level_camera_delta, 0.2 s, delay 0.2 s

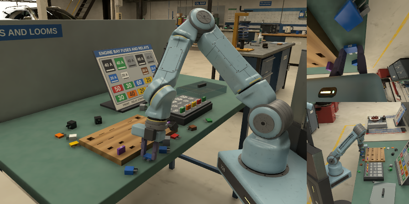R -1 409 673, -11 98 -17, 87 1 -50, 28. Base. Camera 429, 0 33 95, 100 0 0

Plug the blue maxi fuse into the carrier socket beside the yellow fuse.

R485463536499509500491 B500500500
